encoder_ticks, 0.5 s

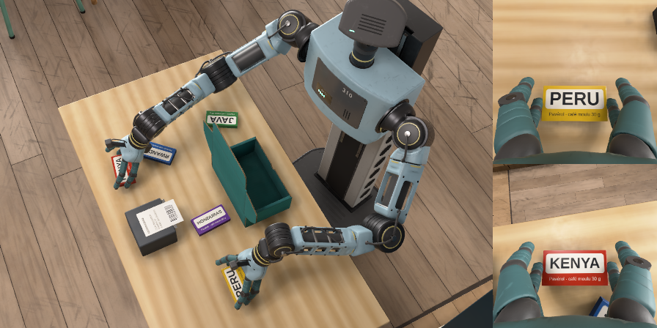R joints 52 23 -29 67 19 -81 126, 693 -309 46, 51 -20 -84, -37 -93 0, 112, tips 19 -66 131, 19 66 131, -19 59 134, -19 -59 134. L joints 47 30 -37 87 40 -78 105, 645 193 53, 53 -14 -84, -27 -96 0, 112, tips 19 66 131, 19 -66 131, -19 -59 133, -19 59 133. Torso joints 616. Base. Camera 977 565 1567, -34 -37 -87, -77 63 4
2636,2306,1716,2810,2259,1130,3487,112,19,-66,131,19,66,131,-19,59,134,-19,-59,134,2580,2391,1628,3036,2505,1163,3248,112,19,66,131,19,-66,131,-19,-59,133,-19,59,133,616,0,0,2048

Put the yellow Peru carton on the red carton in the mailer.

2684,2306,1731,2832,2267,1061,3469,112,19,-66,131,19,66,131,-19,54,135,-19,-55,135,2511,2566,1769,3352,2585,958,3417,112,19,66,131,19,-66,131,-19,-54,135,-19,54,135,616,0,0,2048
